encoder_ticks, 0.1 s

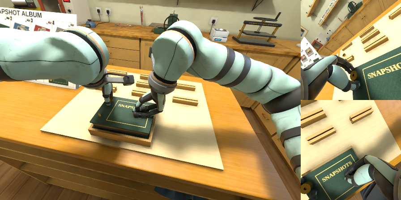R joints 104 55 -54 111 -114 112 -36, 492 -31 78, 12 78 -62, -9 -61 -79, 0, tips 13 33 104, 20 41 105, 4 37 103. L joints 126 55 -83 110 106 -100 119, 558 56 79, 1 1 -100, -100 -6 -1, 30, tips 13 -18 104, 20 -60 105, 6 -61 105. Torso joints 110. Base. Head -10 23. Camera 254 -16 334, 73 -16 -66, -17 -98 6
3226,2678,1438,3317,753,3319,1637,0,13,33,104,20,41,105,4,37,103,3487,2673,1101,3299,3258,909,3401,30,13,-18,104,20,-60,105,6,-61,105,110,0,0,2048,1933,2311

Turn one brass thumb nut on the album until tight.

3220,2679,1440,3318,753,3314,1637,0,14,36,103,19,39,104,5,41,105,3487,2672,1101,3298,3259,909,3399,23,13,-23,104,20,-55,105,6,-56,105,109,0,0,2048,1934,2311
